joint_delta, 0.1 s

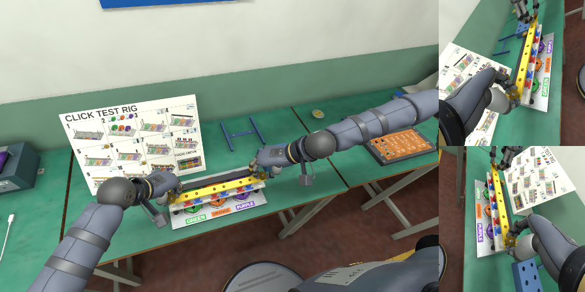R joints 111 29 -115 122 68 -40 51, 432 14 132, 0 0 -100, 58 81 0, 18, tips 13 30 124, 24 61 125, 7 65 125, -10 41 57, -21 41 52. L joints 92 87 -95 119 104 -53 -26, 436 315 132, 1 -1 -100, -62 79 -1, 17, tips 18 -31 124, 24 -64 126, 5 -62 125, -10 -41 57, -21 -40 52. Torso joints 640. Base. Camera 149 280 742, 57 -21 -79, -29 -96 5

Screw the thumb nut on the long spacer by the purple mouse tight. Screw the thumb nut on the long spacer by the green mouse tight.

R496488510516441434640485t508528489i497485494m499486495r500500500l500500500 L496477506465565462383484t500472488i497517494m500511495r499499499l500500500 B500500500
